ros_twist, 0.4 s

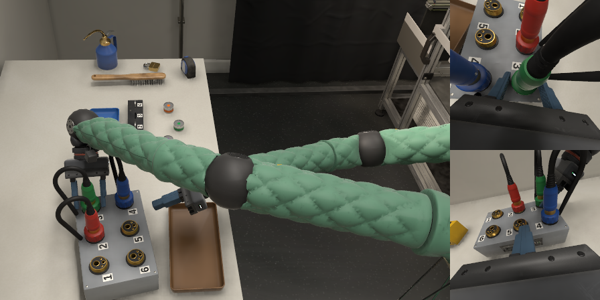R 724 623 139, 43 84 -34, 89 -45 0, 0. L 865 742 100, -55 35 -76, 53 85 0, 59. Camera 45 1106 1183, 49 -51 -71, -67 -74 8

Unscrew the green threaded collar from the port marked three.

right_twist: {linear: {x: 0.001, y: -0.001, z: 0.000}, angular: {x: 0.00, y: 0.00, z: 0.00}}
right_gripper: {position: 0.000}
left_twist: {linear: {x: -0.001, y: 0.001, z: 0.002}, angular: {x: -0.01, y: 0.02, z: 0.02}}
left_gripper: {position: 0.019}
